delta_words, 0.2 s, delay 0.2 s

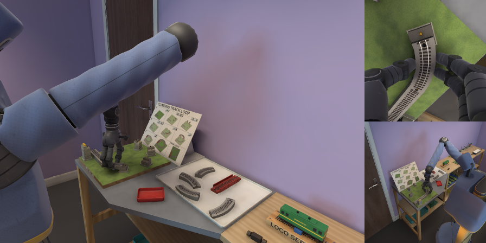R -324 512 963, -1 100 -2, -29 -2 -96, 32, tips 0 -28 176, 15 27 178, -15 27 178. Camera 566, 1 29 96, 100 -2 0

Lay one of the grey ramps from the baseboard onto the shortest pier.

R right 14 up 25 away 3 tipaway 1 cw 1 tipright 1 open 11t500495500i500505500m500505500
